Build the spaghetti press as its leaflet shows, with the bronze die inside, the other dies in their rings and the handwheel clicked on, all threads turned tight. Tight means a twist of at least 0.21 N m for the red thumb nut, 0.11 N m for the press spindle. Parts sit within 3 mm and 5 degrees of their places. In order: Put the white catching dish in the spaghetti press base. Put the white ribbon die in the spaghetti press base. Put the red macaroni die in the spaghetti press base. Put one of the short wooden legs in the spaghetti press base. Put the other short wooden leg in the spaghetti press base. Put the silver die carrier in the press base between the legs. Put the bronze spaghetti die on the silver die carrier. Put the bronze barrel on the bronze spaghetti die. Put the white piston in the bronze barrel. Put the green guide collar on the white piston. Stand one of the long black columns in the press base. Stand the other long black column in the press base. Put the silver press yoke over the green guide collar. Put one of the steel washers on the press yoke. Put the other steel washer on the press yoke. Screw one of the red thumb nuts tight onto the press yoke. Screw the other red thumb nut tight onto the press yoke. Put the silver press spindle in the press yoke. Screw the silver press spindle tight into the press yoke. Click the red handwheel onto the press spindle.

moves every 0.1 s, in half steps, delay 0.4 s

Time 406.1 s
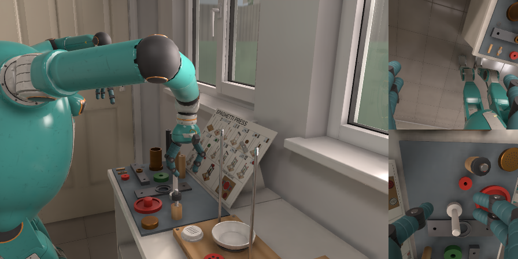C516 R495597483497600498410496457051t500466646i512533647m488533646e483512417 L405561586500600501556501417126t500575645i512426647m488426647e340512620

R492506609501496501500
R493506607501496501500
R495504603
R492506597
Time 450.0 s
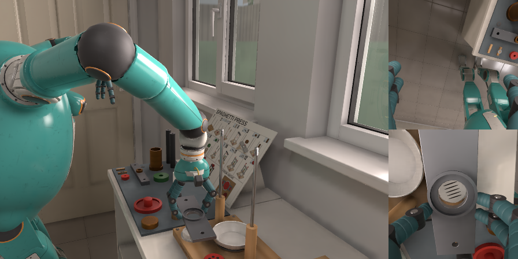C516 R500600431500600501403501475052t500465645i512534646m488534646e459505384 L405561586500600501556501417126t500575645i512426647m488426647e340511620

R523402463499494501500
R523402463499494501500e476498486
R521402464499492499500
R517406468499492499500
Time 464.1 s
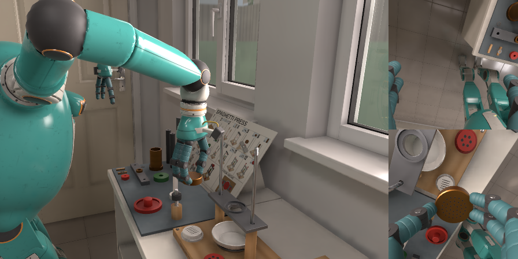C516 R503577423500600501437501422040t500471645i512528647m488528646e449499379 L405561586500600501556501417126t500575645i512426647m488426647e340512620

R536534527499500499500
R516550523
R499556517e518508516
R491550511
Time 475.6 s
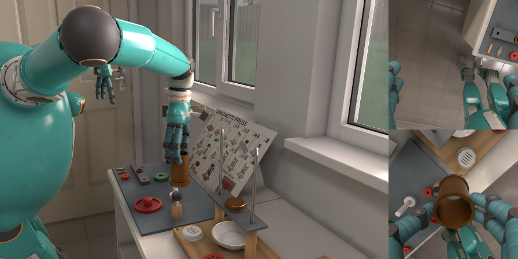C516 R494574442500600501462501408041t500470645i512529647m488528647e453500381 L405561586500600501556500417126t500575645i512426647m488426647e340512620

R561496466
R559494487
R556494508
R549496523
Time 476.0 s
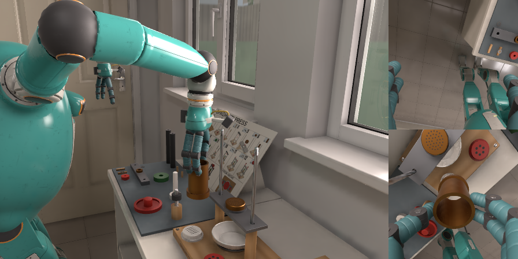C516 R507574425499600500460500408041t500470645i512529647m488528647e451499380 L405561586500600501556501417126t500575645i512426647m488426647e340512620

R538496533
R524494529
hold
R501496504
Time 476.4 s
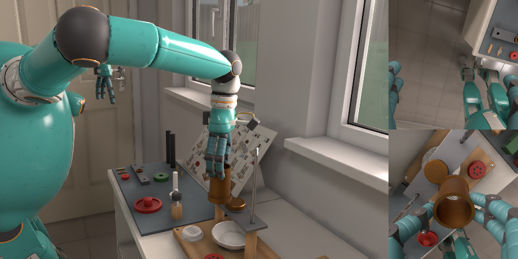C516 R520573424499600500460500408041t500470645i512529647m488528647e459502385 L405561586500600501556501417126t500575645i512426647m488426647e340512620

hold
hold
R511506498501502499500
R521514494
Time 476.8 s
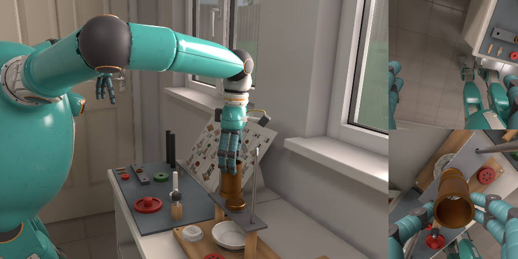C516 R523573427500600500460500408041t500470645i512529647m488528647e462504387 L406561586500600501556501417126t500575645i512426647m488426647e340512620

R517518495
R506516500
R500512500
R499512501
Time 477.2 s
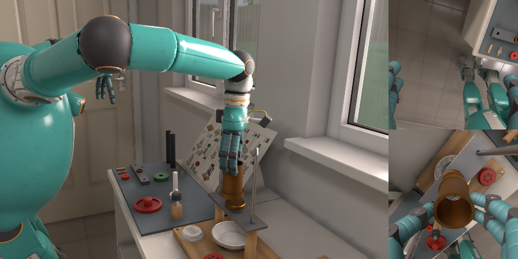C516 R526574427500600501459501409041t500470645i512529647m488528647e463505388 L405561586500600501556501417126t500575645i512426647m488426647e340512620

R497512500
R497512500
R499508499
hold
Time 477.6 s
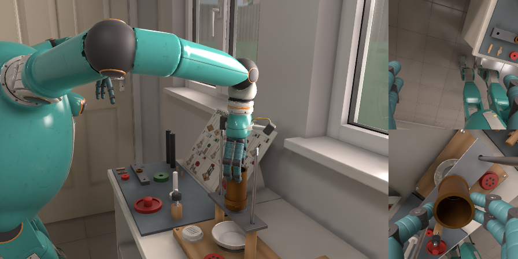C516 R527578426500600500460501409041t500470645i512529647m488528647e464506389 L405561586500600501556501417126t500575645i512426647m488426647e340512620

hold
Rt500511497i500491498m500491498
Rt500499500i500499500m500499500
R500498500t500499500i500501500m500501500
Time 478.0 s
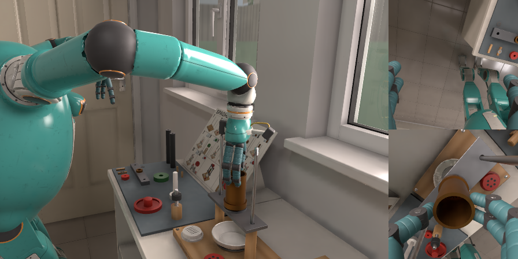C516 R526580426500600500460500409042t500470645i512529647m488529647e464506389 L405561586500600501556501417126t500575645i512426647m488426647e340512620

R500494500t500498500i500503500m500503500
R500480500t500497500i500504500m500504500
R500466503
R497464511
R493468525
R487472548m500501500
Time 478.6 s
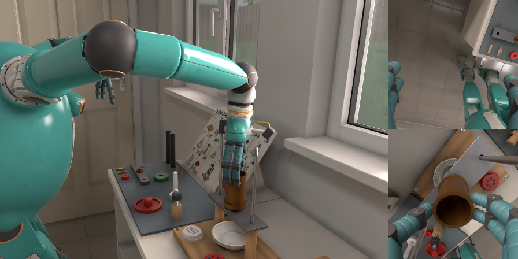C516 R526578426500600500460501409048t500467645i512532647m488531647e464506389 L405561586500600501556501417126t500575645i512426647m488426647e340512620

R478476567
R460488575497500500500
R443500574496500501500
R436510573497500503500
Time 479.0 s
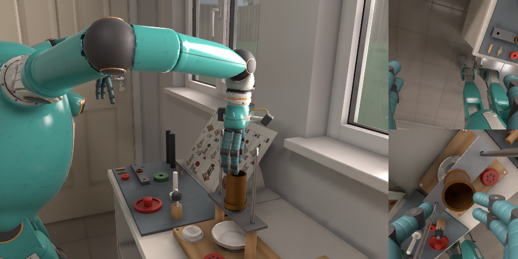C516 R524571434500600501459501409051t500465645i512533647m488533647e465505389 L405561586500600501556501417126t500575645i512426647m488426647e340512620

R436518575497500503500
R443526580497500503500
R451530586497500503500e538510550
R460532586496500501500
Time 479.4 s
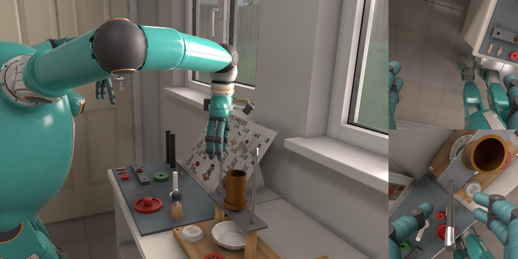C516 R514571448500600498459498409051t500465645i512533647m488533647e468505393 L405561586500600501556501417126t500575645i512426647m488426647e340512620

R463536589
R459544585499500501500
R456546579499500501500
R453548573
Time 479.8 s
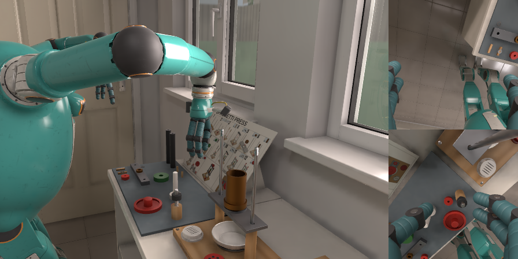C516 R503578469498600495459495409051t500465645i512533647m488533647e475508403 L405561586500600501556501417126t500575645i512426647m488426647e340512620

R455544563
R460536548
R472526531
R485516516
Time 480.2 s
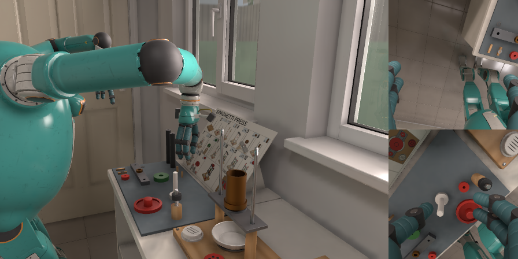C516 R495587484498600494459493409051t500465645i512533647m488533647e483514417 L405561586500600501556501417126t500575645i512426647m488426647e340512620

hold
hold
hold
R494514503t500505500i500495500m500495500
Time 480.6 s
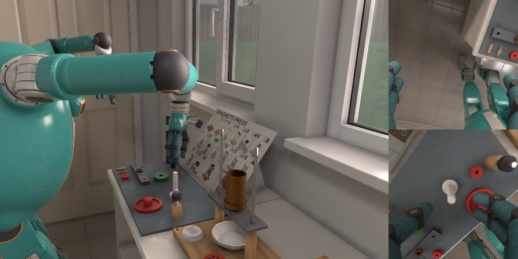C516 R489593492498600494459493409051t500465645i512533647m488533647e486519424 L405561586500600501556501417126t500575645i512426647m488426647e340512620

R487532507500500503500
R488544505t500505500i500495500m500495500
R493548501t500505500i500495500m500495500
R496544498t500504499i500497499m500497499e503514506
R499534499t500513497i500490498m500490498
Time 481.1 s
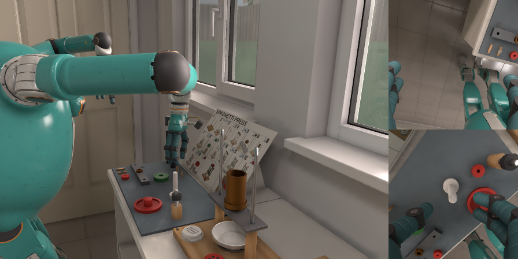C516 R488596493497600494460493409045t500468645i512530647m488530647e486520425 L405561586500600501556501417126t500575645i512426647m488426647e340512620

R500518500t500504499i500496499m500497499
Rt500510497i500492498m500492498
Rt500495502i500503501m500503501
hold
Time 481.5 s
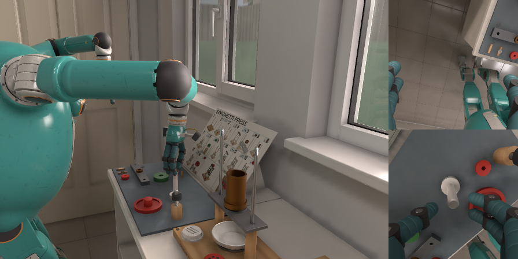C516 R487605493497600493459493409036t500473645i512526646m488526646e486524426 L405561586500600501556501417126t500575645i512426647m488426647e340512620

Rt500505502i500491502m500491502
Ri500491502m500491502
Ri500489501m500489501
Ri500491499m500491499
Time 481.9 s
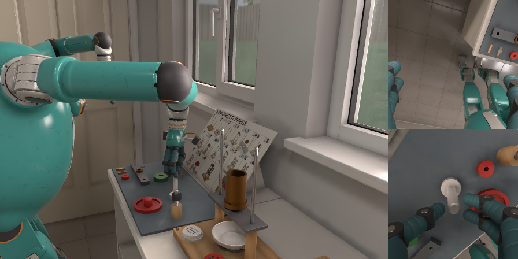C516 R487606493497600494459493409026t500479644i512521646m488522646e486525427 L405561586500600501556501417126t500575645i512426647m488426647e340512620

hold
Rt500501500
Rt500502500i500494498m500496499
Rt500504499i500493497m500495498
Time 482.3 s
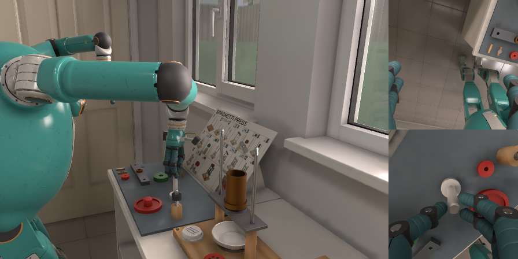C516 R487606493497600494459493409010t500485645i512512648m488512648e486525427 L405561586500600501556501417126t500575645i512426647m488426647e340512620

Rt500505499i500492497m500494498
Rt500507499i500492497m500494498
Rt500508498i500492496m500494498
Rt500509497
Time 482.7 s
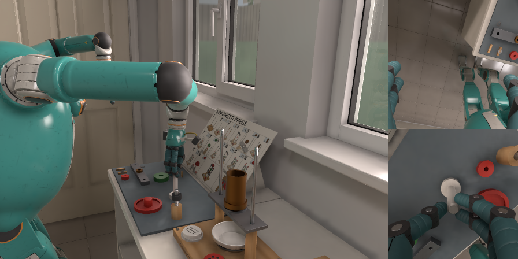C516 R487606493497600494459493409008t500484646i512509647m488509647e486525426 L405561586500600501556501417126t500575645i512426647m488426647e340512620

hold
R501498499
R500478497
R502454493
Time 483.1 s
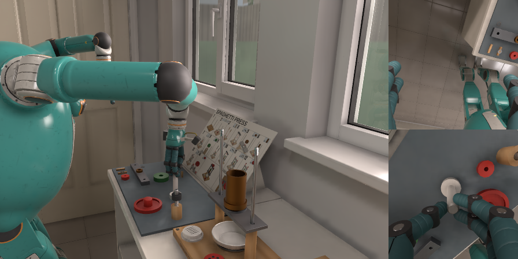C516 R487606493497600494459493409006t500485647i512508647m488508647e486525426 L405561586500600501556501417126t500575645i512426647m488426647e340512620

R507432475
R512422454
R517422436
R524428426
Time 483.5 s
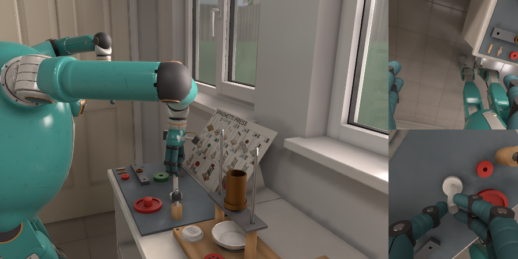C516 R487601492497600494459493409005t500485646i512508646m488508647e486522425 L405561586500600501556501417126t500575645i512426647m488426647e340512620

R530434420
R534438419
R537440419499500499500
R540442419
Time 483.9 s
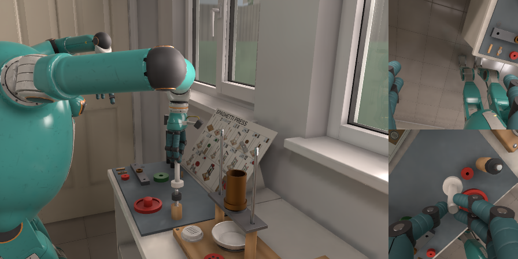C516 R490585479497600494459493409005t500485646i512508646m488508647e481513411 L405561586500600501556500417126t500575645i512426647m488426647e340512620

R540442419
R539444418
R539442418497498500500
R540442422
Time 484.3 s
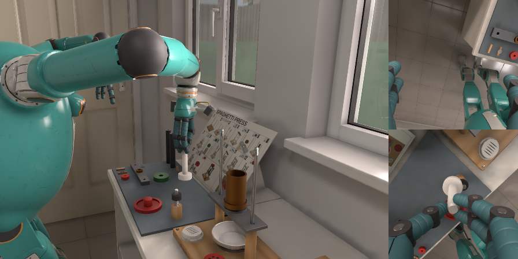C516 R498572462497600494459494409005t500485646i512508646m488508647e471506397 L405561586500600501556500417126t500575645i512426647m488426647e340512620

R544446427
R548454434
R559464443
R567472452
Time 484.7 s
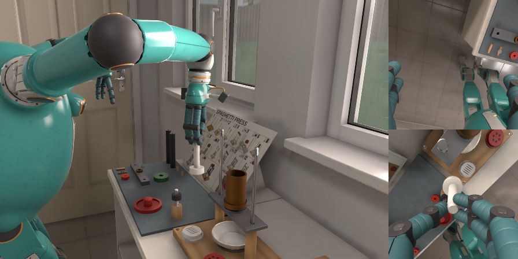C516 R505559444497600494460493408005t500485646i512508646m488508647e463502389 L405561586500600501556500417126t500575645i512426647m488426647e340512620

R561482466
R546490479
R526496490
hold
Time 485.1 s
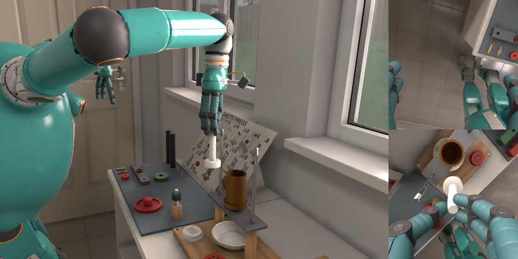C516 R515551432497600494460493408005t500485646i512508646m488508647e462501388 L405561586500600501556501417126t500575645i512426647m488426647e340512620

hold
hold
R512510495508500500500
R520518489517502503500
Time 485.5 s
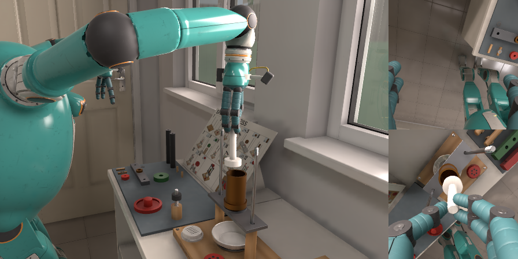C516 R523549428497600494460493408005t500485646i512508646m488508647e465502390 L405561586500600501556501417126t500575645i512426647m488426647e340512620

R514520492513502505500
R506518497
R501516501
R499516501
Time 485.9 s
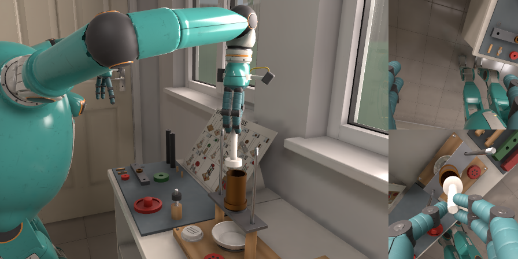C516 R525551427497600498460497408005t500485646i512508646m488508647e464503390 L405561586500600501556501417126t500575645i512426647m488426647e340512620

R499518501
R500520500e499494501
R501528499503500500500
R500538500
